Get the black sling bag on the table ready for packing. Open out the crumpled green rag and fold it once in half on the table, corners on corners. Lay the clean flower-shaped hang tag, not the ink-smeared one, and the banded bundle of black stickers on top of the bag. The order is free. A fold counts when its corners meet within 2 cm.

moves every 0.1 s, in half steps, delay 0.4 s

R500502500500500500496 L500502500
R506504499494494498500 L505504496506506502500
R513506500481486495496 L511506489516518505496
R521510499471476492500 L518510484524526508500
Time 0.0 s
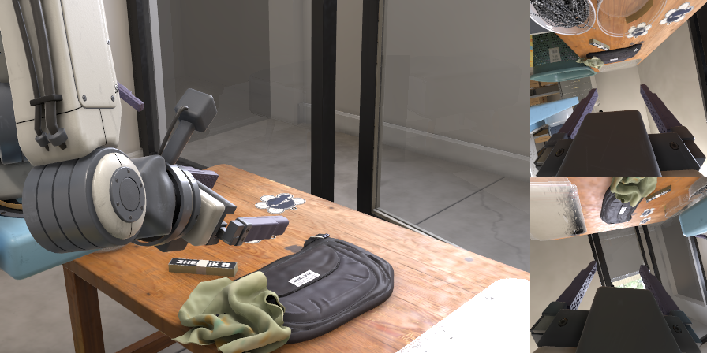C520 R494569412540537584422466552080e455481391 L434586552574539445563488577080e382494559

R524510498465472490497 L522512482530532511500
R526512500466470489500 L522512482530534511500
R528512499466472489496 L522512482531534509496
R530514501466470489500 L520512480531534509500
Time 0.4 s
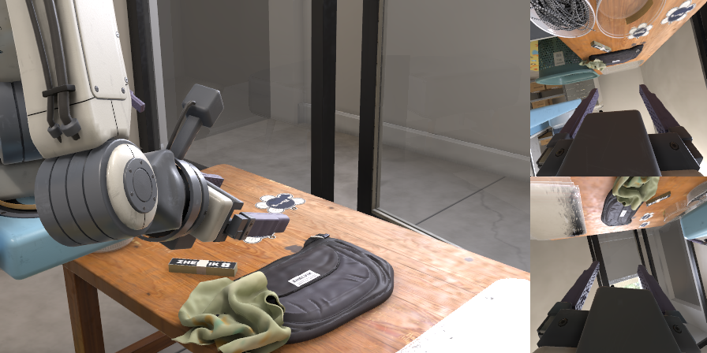C520 R496569412535544583418472549072e456480394 L436586551569545443569484570076e385492557

R530514501466470489496 L522512479531534509500
R532514502467470487500 L523512480532534507500
R532516502468470485496 L523514480531534506497
R532516502468470485500 L523514480531534506500
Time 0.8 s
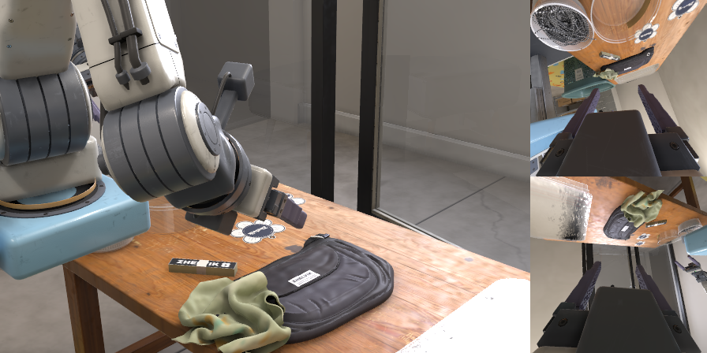C520 R500571412524558578409486538065e459477400 L439588547554559440582478552072e392488551

R532516502468468485497 L522514479529534505500
R533516503468468485500 L522514479529536505500
R534518506468468485496 L520516478530536503496
R534518506468468485500 L523516477530536503500
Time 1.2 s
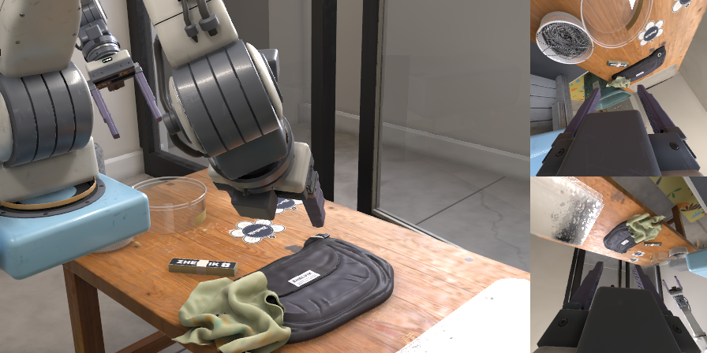C520 R506573413516571569403499523057e461476406 L443590544539572442592474530069e398485544

R534518506471466485496 L523516477529536502500
R534520506471466485500 L523516477529536502500
R534520509471466485496 L521518476528536499496
R534520509472466484500 L521518476528536499500
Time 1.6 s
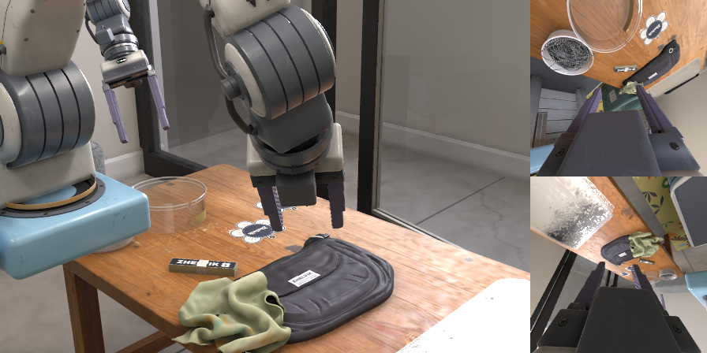C520 R511576413510581557401510503050e463475411 L447592540526582449596473506065e402483538

R533522510472466484497 L521520476528538499500
R533522510474464485500 L521520476528538499500
R533522513474464485496 L521520476527538498496
R532524515474464485500 L521520476525538497500
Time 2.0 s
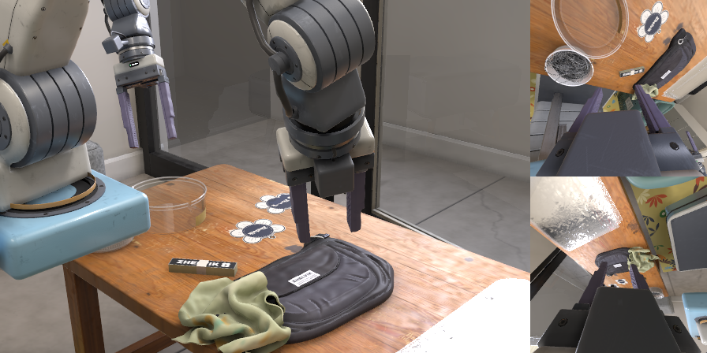C520 R517579415507589545403517481042e465474415 L451595536516590459595474481061e407482531

R531524516475464483496 L521520476526538495500
R529524518475464483500 L520522475526538495500
R528524516477462484496 L521522473525538494496
R528526519477462484500 L521524473525540494500
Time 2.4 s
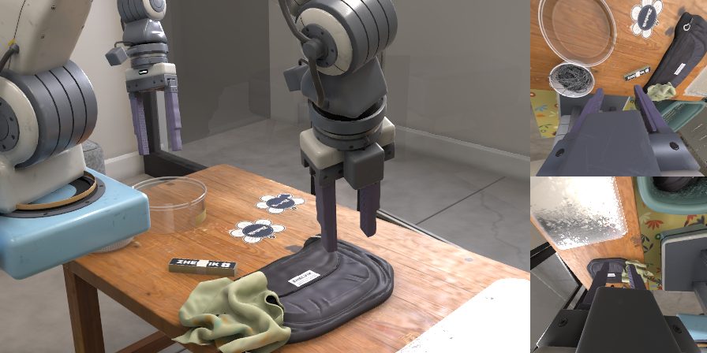C520 R522582416507595532411521458035e468474419 L454598532509595471588479457057e410481525

R525526520478462486497 L521526473523540493500
R526526522478460486500 L518526474522540494500
R524526524478460486496 L518528474521540493497
R523528526478460486500 L519528472519540492500
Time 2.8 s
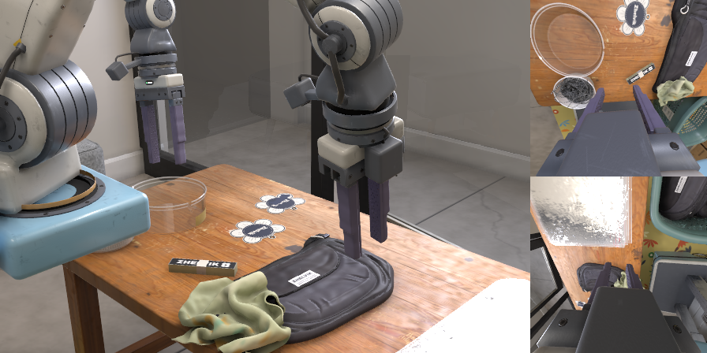C520 R527586419510597520425521438027e470475422 L458601528507598484575484435053e414481519

R520528526481460485500 L519530472520542490500
R519528528481460485500 L518530471519542489500
R518528529483460487500 L516532469516542489500
R515530532483458487500 L517534468514542488500
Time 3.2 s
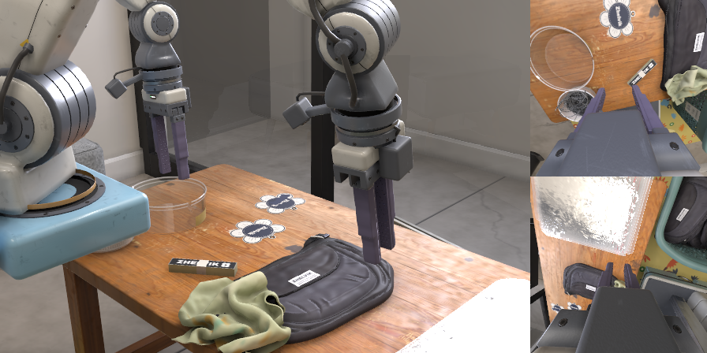C520 R531590423515598511443517420020e472476426 L461605523508600495557491418050e417482514

R514530534483458487500 L517538468513544490497
R513530535483458487500 L516538467511544489500
R512532537485458486500 L514542465510544487500
R511532539487458487500 L514544465508544486500
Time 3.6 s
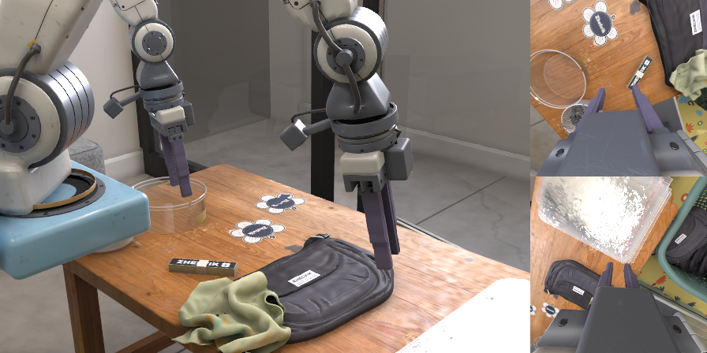C520 R534595428521598504465512407020e475477429 L464611518514599502535497406050e421484510

R508532539487456487500 L514548463504544485500
R505526532490466490500 L512552461499544484500
R502516520495478494500 L510556457495542484500
L507548465494534488500
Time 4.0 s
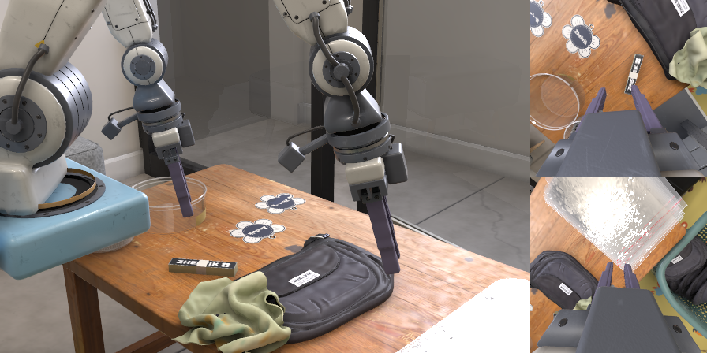C520 R537600434528596501489504401020e478478433 L467617513521598504510502400047e426488507

L503530477495520494500
hold
hold
hold
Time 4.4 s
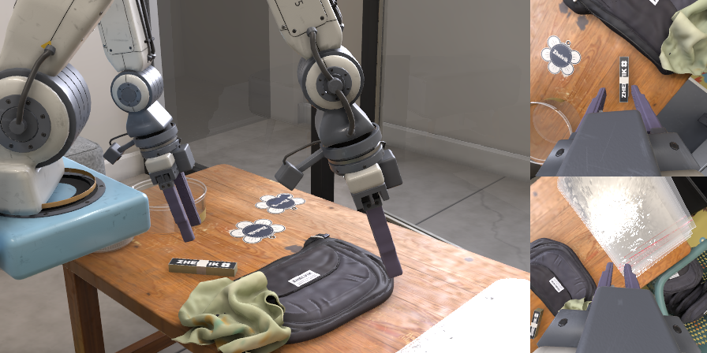C520 R537603438532595502505500400020e481480435 L469625507530595497486501401047e433494507

hold
hold
hold
R500504500 L499504502
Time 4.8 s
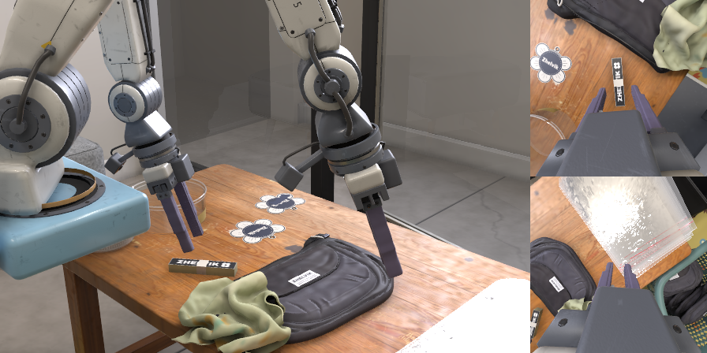C520 R537603438532595502505500400020e481480435 L469627505531595494482500402047e434495507

hold
hold
L498504499
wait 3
L506520499
L511538499500502497500
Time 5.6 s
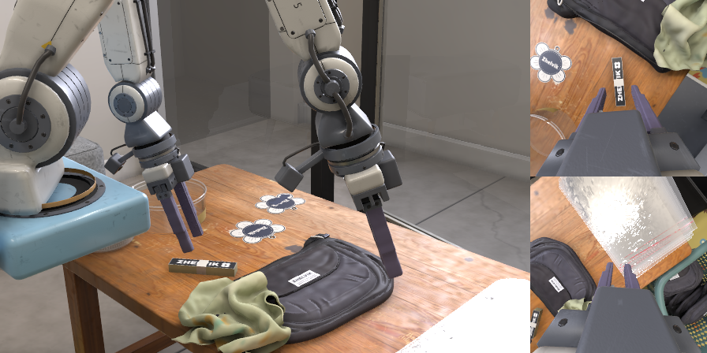C520 R537603438532595502505500400020e481480435 L469627506530595494482500402047e434496507

L517552498
L517554498
L512540497
hold
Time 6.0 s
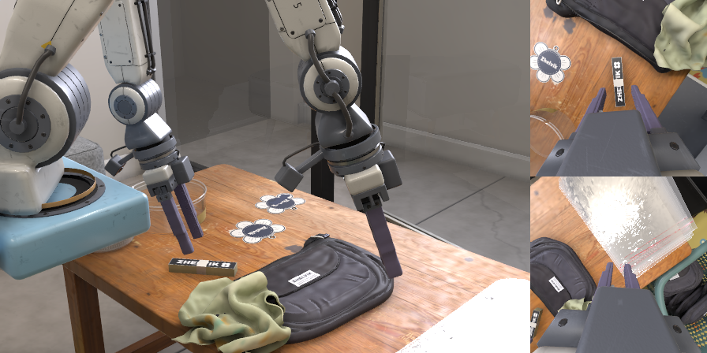C520 R537603438532595502505500400020e481480435 L469629505531595494482500402047e436498507

hold
hold
hold
L500504500
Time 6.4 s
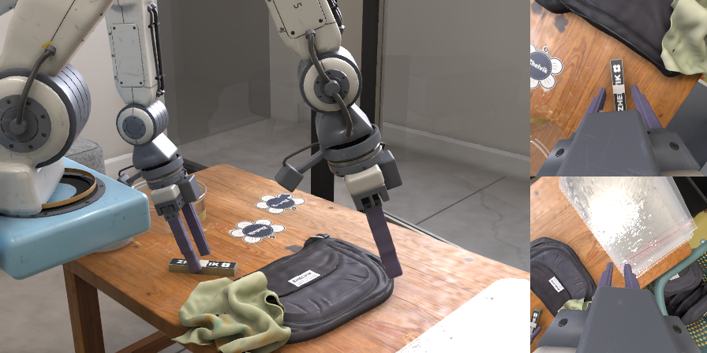C520 R537603438532595502505500400020e481480435 L472636505531595494481500402047e441504508

L500508500
L502514501
L500516500
L500518500
L500516500
L500516500
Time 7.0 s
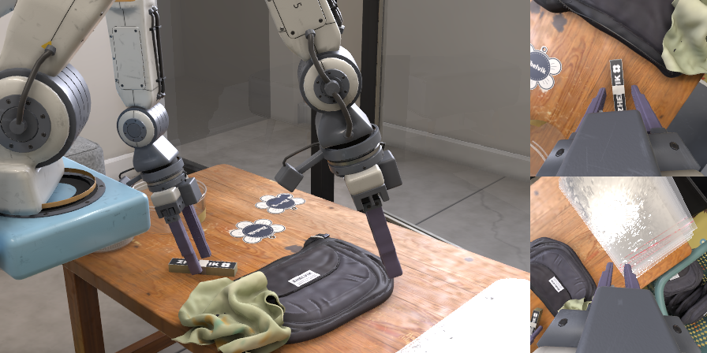C520 R537603438532595502505500400020e481480435 L472637505532595494481500402047e441505508

L500502500
hold
hold
hold
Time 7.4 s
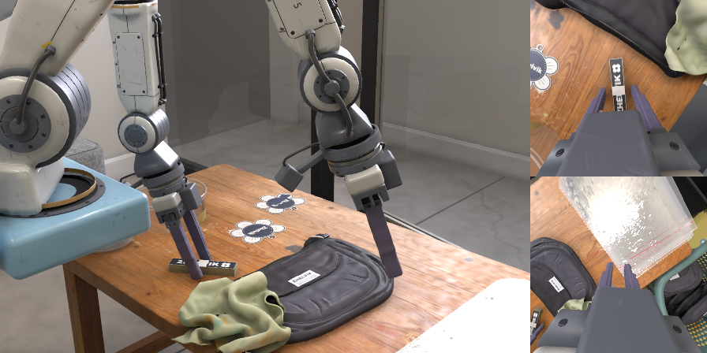C520 R537603438532595502505500400020e481480435 L472639505532595494481500402047e442507508

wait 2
L500502500500498500485
L500500500500498500470
hold
L500500500500500500490
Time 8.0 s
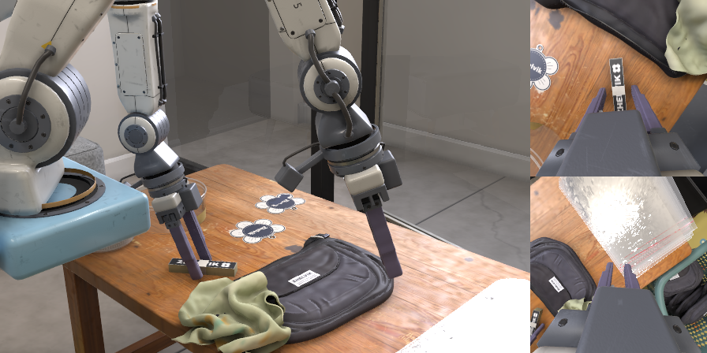C520 R537603438532595502505500400020e481480435 L472639505532595494481500402047e442507508

L500500500500500500490
L500494500500498500490
L503466500500484500500
L510432497500472500500
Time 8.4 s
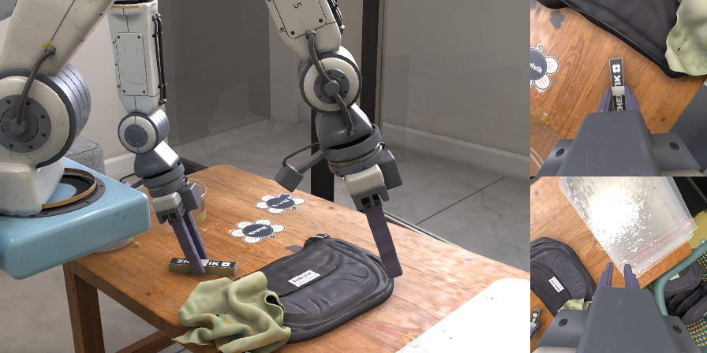C520 R537603438532595502505500400020e481480435 L472639505532595494482500402021e442507508

L525414494500464500500
L543416488500466500500
L575440475
L603466461498494499500
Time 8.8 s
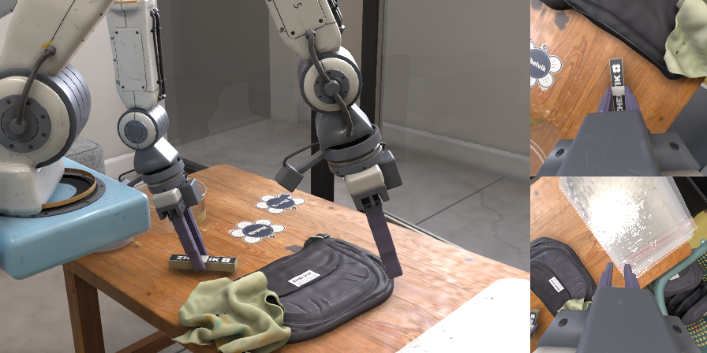C520 R537603438532595502505500400020e481480435 L472634505532595496489500401021e439502506

L624486455498506499500
L631496452500510497500
L632498453500510497500
L632500453500510497500
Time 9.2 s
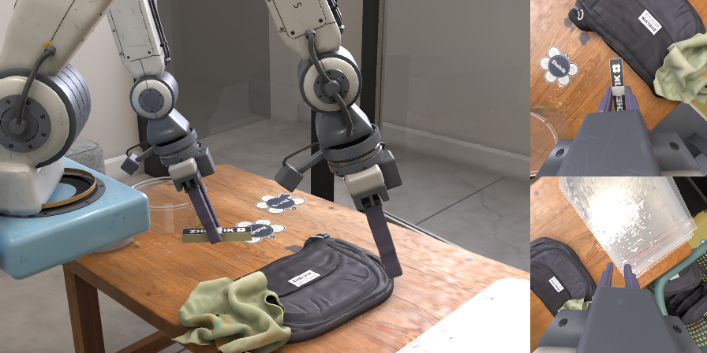C520 R537603438532595502505500400020e481480435 L483622502532595501503500400021e434495501

L634500455500510497500
L631502455500510497500
L615514460501508498500
L593530468501506498500
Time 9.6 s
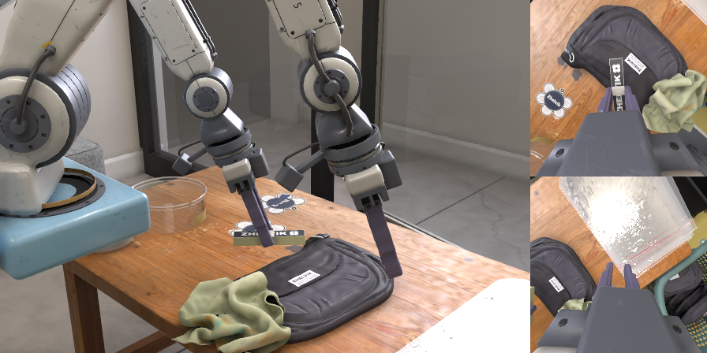C520 R537603438532595502505500400020e481480435 L505621494533594499498499400021e441503497

L559548480
L530556491500502497500
L510546497
hold
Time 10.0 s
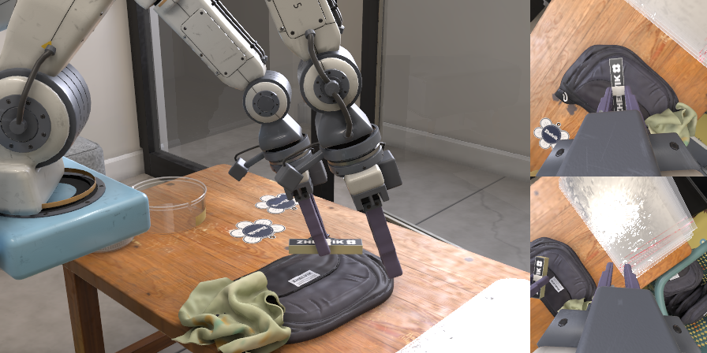C520 R537603438532595502505500400020e481480435 L525623487533594498493500400021e448517493

hold
hold
hold
hold
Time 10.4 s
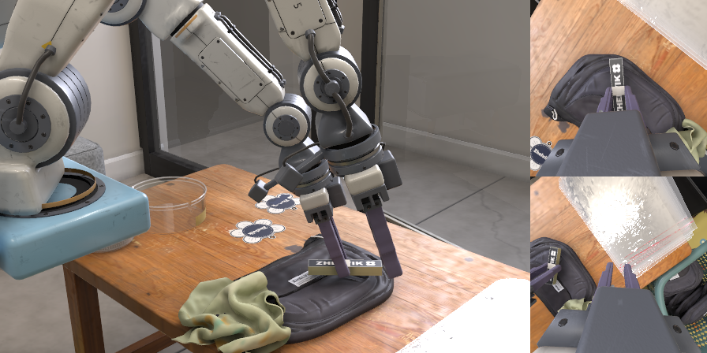C520 R537603438532595502505500400020e481480435 L529630486534594497492500400021e451525492

L500506500
L500512500
L500516500
L500516500
L500516500
L500518500
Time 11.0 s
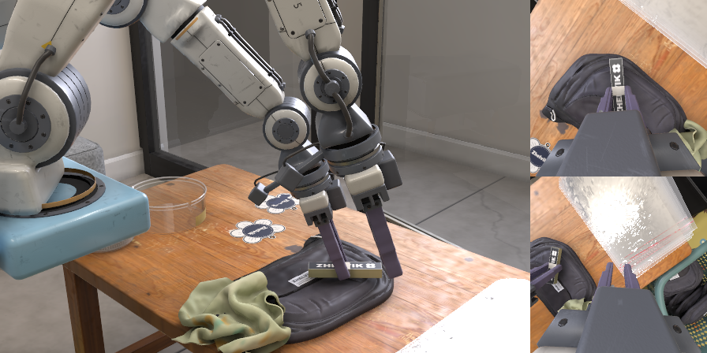C520 R537603438532595502505500400020e481480435 L528631486534594497492500400021e451525492

L500502500
hold
hold
hold
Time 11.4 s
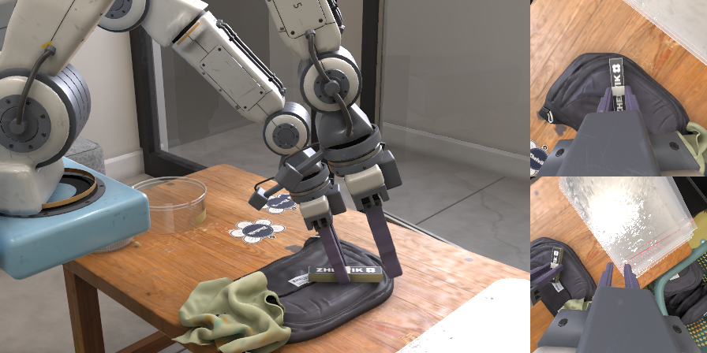C520 R537603438532595502505500400020e481480435 L529633486534594497492500400021e451527492

hold
L500502500
L500502500500500500510
hold
L500500500501502498513
L500498500
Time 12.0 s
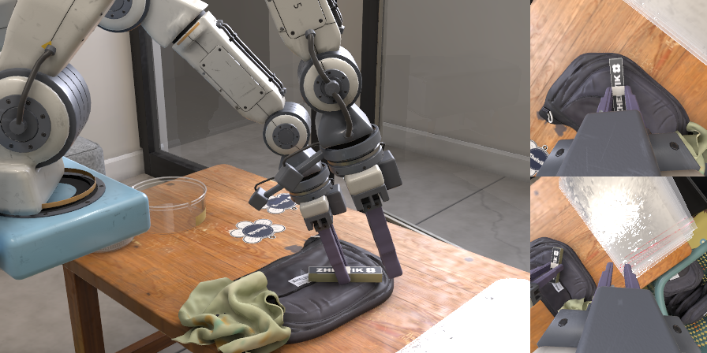C520 R537603438532595502505500400020e481480435 L529633486534594497492500400021e451526492

L500496500
hold
hold
hold
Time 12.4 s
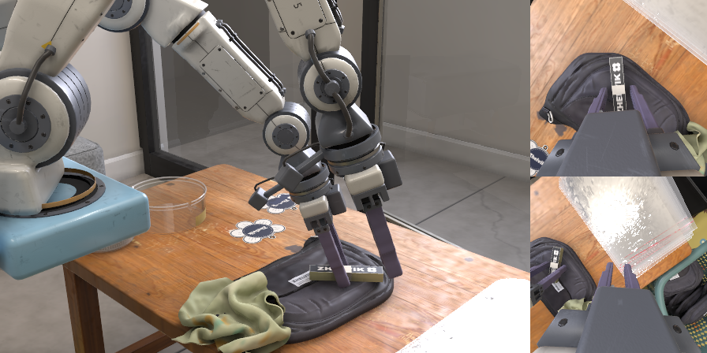C520 R537603438532595502505500400020e481480435 L529632486534594497491500400042e451526492

hold
R500494500e496488499 L500494500e500488500
R500478500e496472499 L500478500e500472500
R500458500e493454499 L500458500e497454500
R500444500e488442499 L500442500e497440500
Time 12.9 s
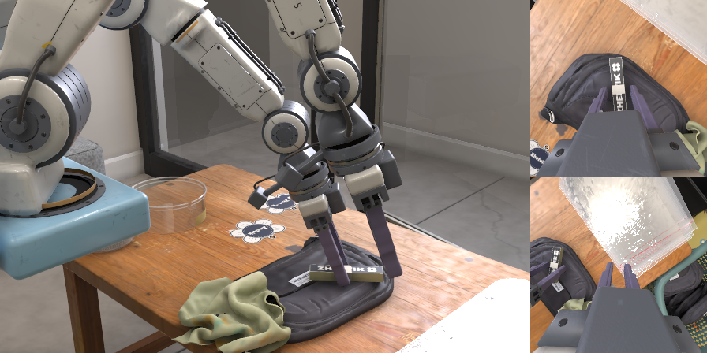C520 R537603438532595502505500400020e481480435 L529632486534594497491500400042e451526492

R500438500e486438499 L500438500e497436500
R500440500e488440499 L500440500e497438500
R500446500e493444499 L500448500e499442502
R500458500e503448500 L500458500e500450500
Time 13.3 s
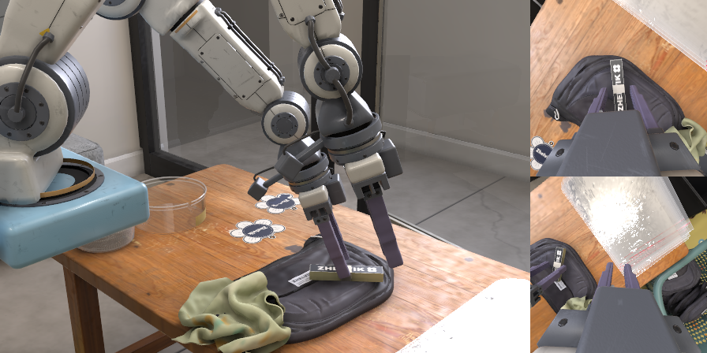C520 R537597438532595502505500400020e480474435 L529626486535594497491500400042e451520492

R500474500e507460501 L500474500e503464500
hold
hold
L500500500
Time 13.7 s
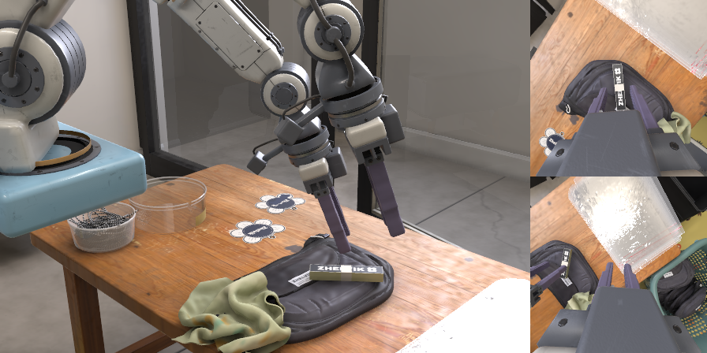C520 R537587438532595502505500400020e479465435 L529616486534594497491500400042e451510492

hold
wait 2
L455500503500500500503
L409502506500500500505
L374500509
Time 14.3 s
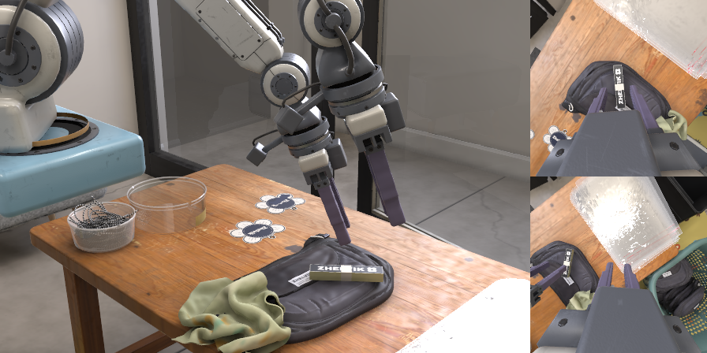C520 R537586438532595502505500400020e481463435 L529615486534594497491500400042e451508492

R498502506500498500500 L363502507
R492514542500488497500 L360502508499500502500
R486526580499478494500 L363506507499500502503
R483534601502472494500 L381508506493496499500
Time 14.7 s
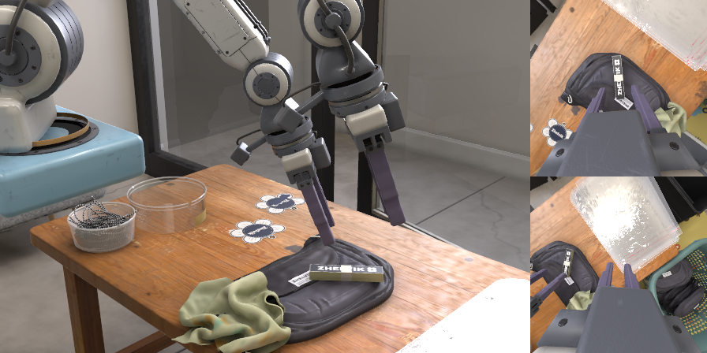C520 R537586438532595502505500400020e481463435 L517615487535594497491500400047e448500492

R481532602502472494500 L401510504487492497500
R482530605503474492500 L416512498480488497500
R480534614503470492500 L417514496471484495500
R477538624503468492500 L414518494464480495500
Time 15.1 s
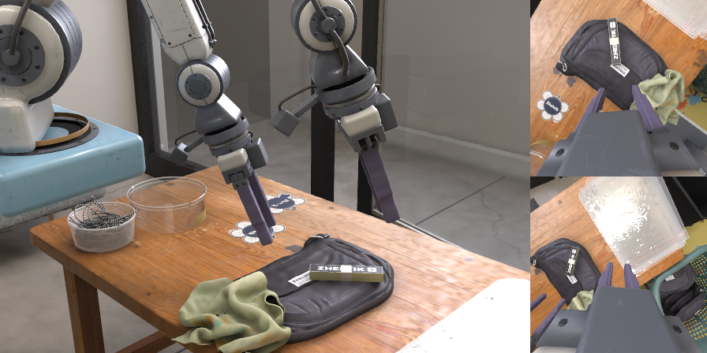C520 R536589448534594505515500401020e483464440 L495615488535594496491499400050e443489493

R476540628503466492500 L411520494459478494500
R475540630506464492500 L411520494458478495500
R472542630506464492500 L411520494457478497500
R469544631506464492500 L412520493457478497500
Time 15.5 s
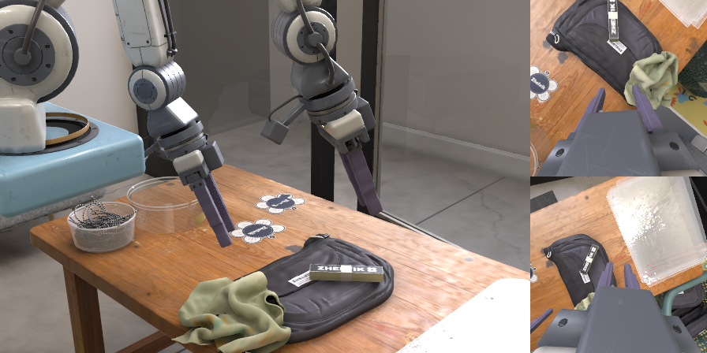C520 R533594466536593512531500405020e485468450 L481617488539591486500485401050e442488497

R465546627503464492500 L414520494456478498500
R461546625504466495500 L414520494456480501500
R454548621501468498500 L415522495455480503500
R450548620502470501500 L420526496456480501500
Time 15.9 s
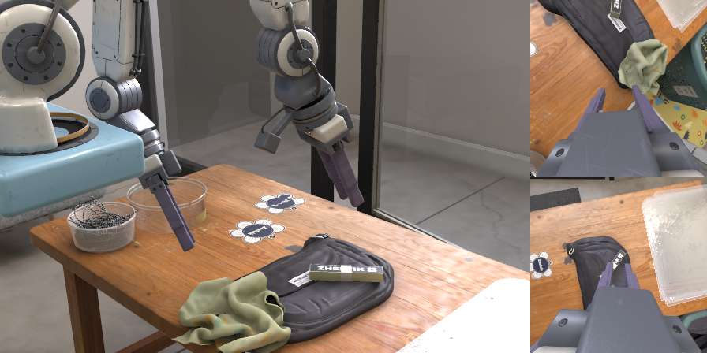C520 R529601488537590522550501413020e487474463 L466620487544585470512462408050e445494507

R445550617500470503500 L430528496458476498500
R442552614500470503500 L441528497464472495500
R438552612499470502500 L450530496466468494500
R437554611499472502500 L456532498468466493500
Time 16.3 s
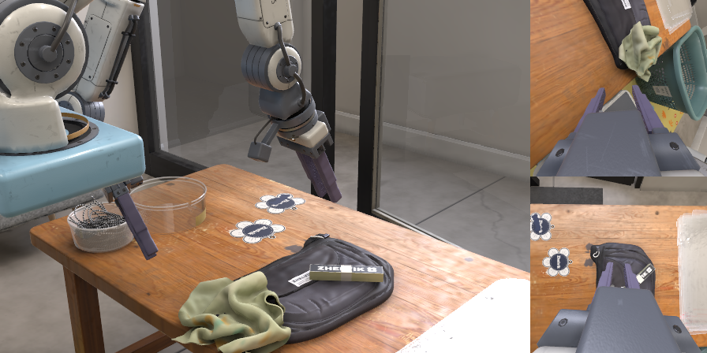C520 R522609509533590529566500425020e485482476 L451624487547576455523440423050e447508524

R437552611499472502500 L459534501467468490500
R438556606499472502500 L462536503466468489500
R445562597497474500500 L464538505465470490500
R457570581496480502500 L468542508464470487500
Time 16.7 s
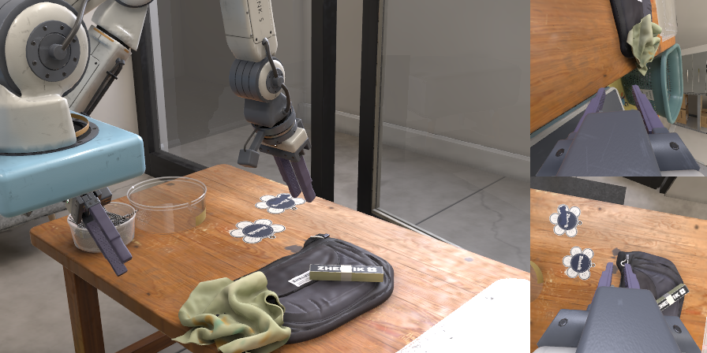C520 R512617528527590534577500437020e481491489 L442628486558564450532425442050e444530540

R473576560496486502500 L478546516467472484500
R485574539495492504500 L485546516471476482500
R492552519 L493534512481484488500
L495518506
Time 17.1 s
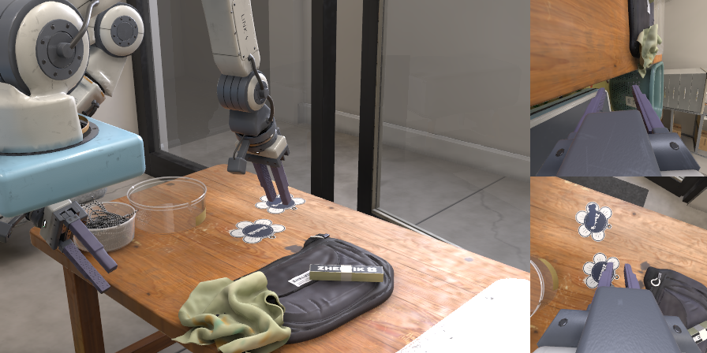C520 R503627544521591535586500449020e476502499 L436634487571550450536414465050e427553557

hold
hold
hold
hold
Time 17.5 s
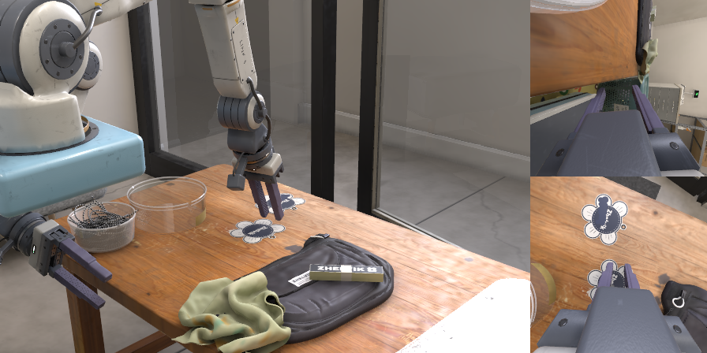C520 R501636549519592534588500452020e475511503 L434640489580537452532407480050e409566565

R500506500
R500510500
R501514498
R500516497
R500518497
R498518499
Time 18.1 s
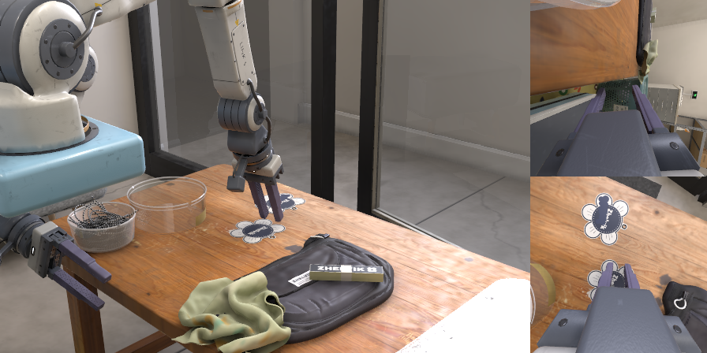C520 R501637549519592534588500452020e475512503 L434640489580538453532407480050e408566566

R498516499
R500502500
hold
hold
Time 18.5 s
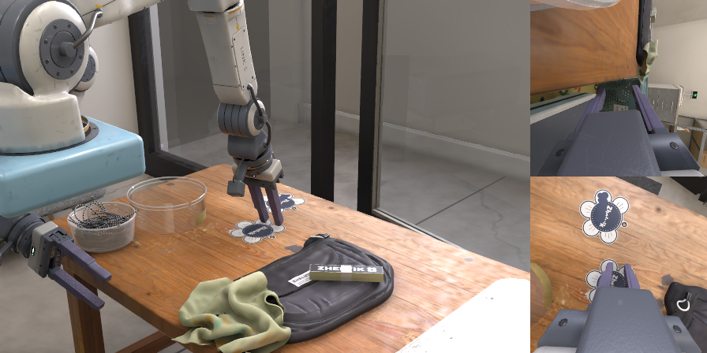C520 R501639549519592534588500452020e475513503 L434640489580538452532407480050e408566566

hold
hold
hold
R498504499
R495506496
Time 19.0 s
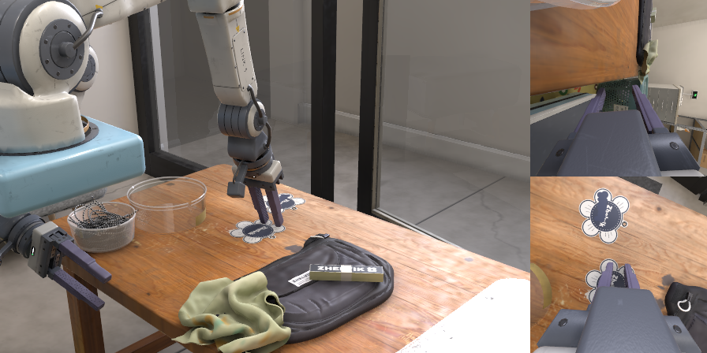C520 R501639549519592534588500452020e475513503 L434640489580538453532407480050e408566566

R485506486
R472506474500498500500
R457506461498496499500
R445506450497492500500
R439506445497492500500
R437506441496492502500
R436506442496492502500
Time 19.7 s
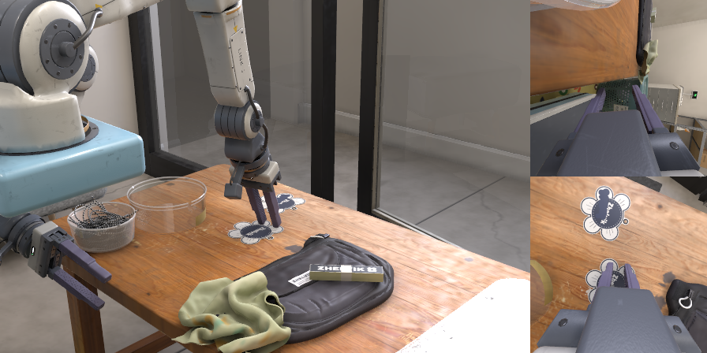C520 R498639547519592535588500452020e474512503 L434640489580538453532407480050e408566566

R436506442496490502500
R436506442496490502500
R437506441496490502500
R437506441496492502500
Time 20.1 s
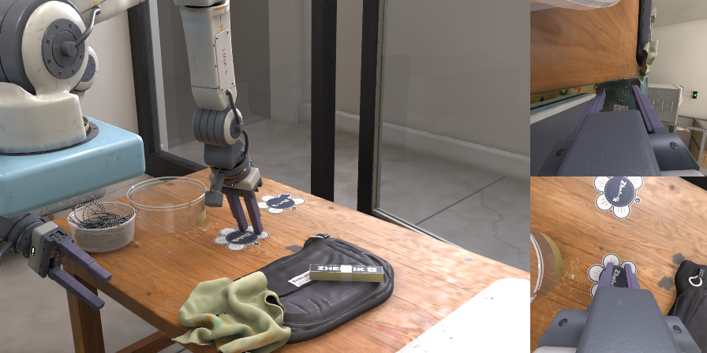C520 R489639538518592535590499456020e471509504 L434640489580538452532407480050e408566566

R437506441498492503500
R437506441496490502500
R437506441494488501500
R437506441493486502500
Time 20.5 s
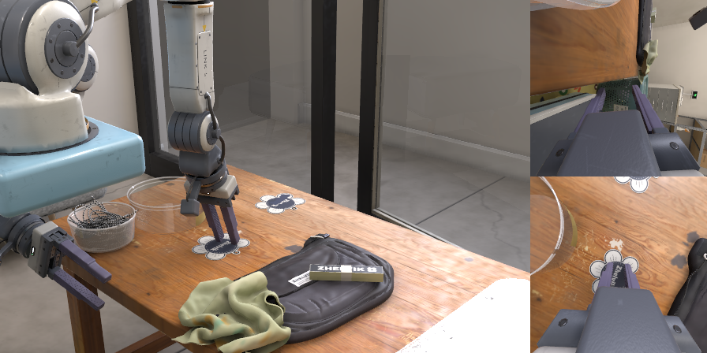C520 R478639529515593534592499461020e467507505 L434640489580538452532407480050e408566566

R436508442493484502500
R436508442492484504500
R434508441490484503500
R436508442490484503500
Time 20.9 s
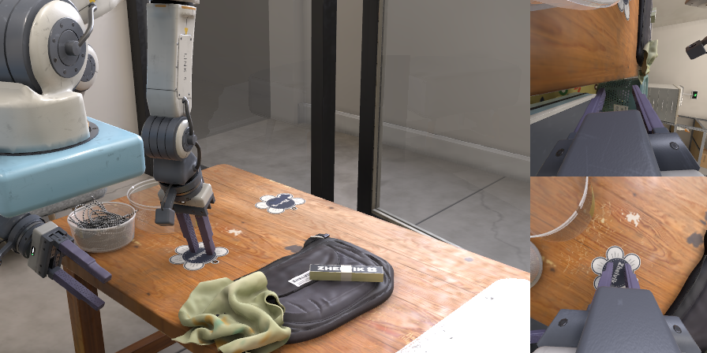C520 R468639519513594533594499466020e462508507 L434640489580538452532407480050e408566566

R440508443490484503500
R458506460
R476506476
hold
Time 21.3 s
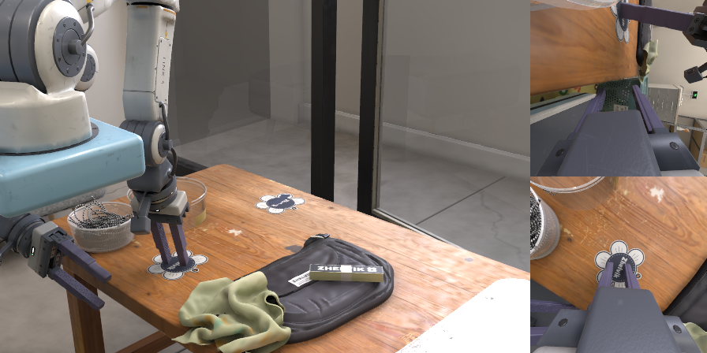C520 R457639509508595530597499475020e456509510 L434640489580538452532407480050e408566566

hold
hold
R500506500
R505500506
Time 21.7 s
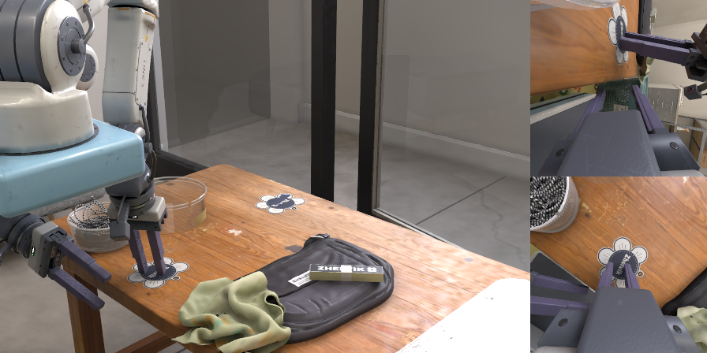C520 R450639503506596528598500480019e451510511 L434640489580538452532407480050e408566566

R516490518500502500500
R530486536502506501500
R542490550503510500500
R540502549503512500500
R528514532
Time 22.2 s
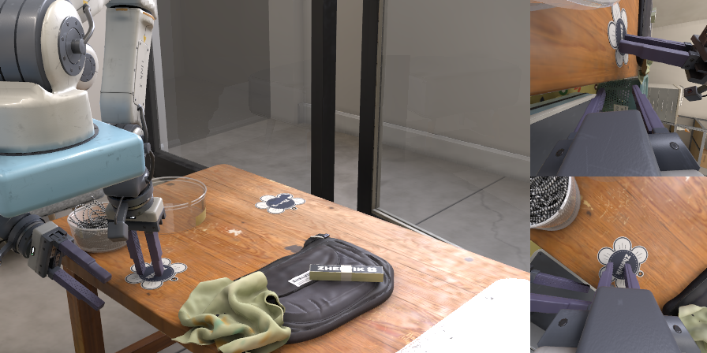C520 R450639503506596527598500481020e452509511 L434640489580538453532407480050e408566566

R513518515
R503518502500500500500
R494512495500498500500
R483510487500494500500
